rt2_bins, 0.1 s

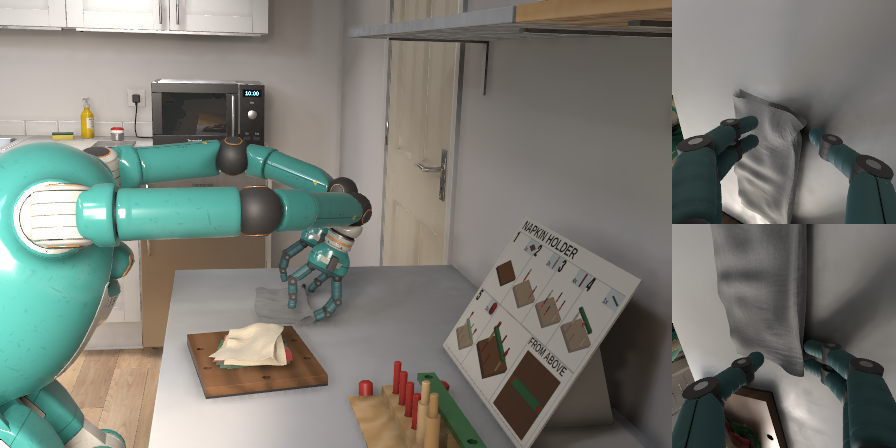R 540 -24 29, -42 1 -91, 91 -4 -42, 44, tips 0 -31 146, 12 30 147, -12 30 146. L 551 169 31, -42 2 -91, 91 -3 -42, 55, tips 0 37 145, 12 -36 147, -12 -36 147. Base. Camera 305 -1546 559, 19 96 -22, 98 -18 3

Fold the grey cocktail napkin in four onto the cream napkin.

0 130 128 128 128 125 128 166 128 128 128 128 128 128 128 128 128 129 128 128 127 126 128 134 128 128 128 128 128 128 128 128 128 128 128 128
